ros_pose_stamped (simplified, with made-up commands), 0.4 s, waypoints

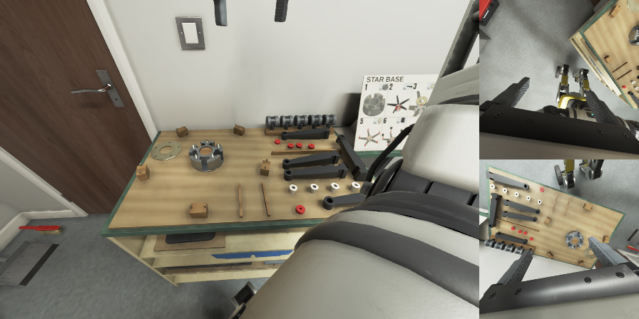R 369 -286 446, 1 -2 -100, 8 100 -2, 110. L 295 235 486, 0 0 -100, 0 -100 0, 110. Base. Head -38 43. Camera 105 -51 449, 58 -45 -68, -62 -79 0
right_pose: {position: {x: 0.3690, y: -0.2860, z: 0.4461}, orientation: {x: 0.042, y: 0.999, z: -0.010, w: 0.004}}
right_gripper: {position: 0.1100}
left_pose: {position: {x: 0.2951, y: 0.2352, z: 0.4855}, orientation: {x: 1.000, y: 0.000, z: 0.000, w: 0.000}}
left_gripper: {position: 0.1100}
base: {forward: 0.0000, left: 0.0000, turn_left: 0.000}
head: {pan: -0.664, tilt: 0.749}

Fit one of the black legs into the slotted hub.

right_pose: {position: {x: 0.3539, y: -0.3194, z: 0.4444}, orientation: {x: 0.255, y: 0.965, z: -0.057, w: 0.026}}
left_pose: {position: {x: 0.2950, y: 0.2351, z: 0.4856}, orientation: {x: 1.000, y: 0.000, z: 0.000, w: 0.000}}
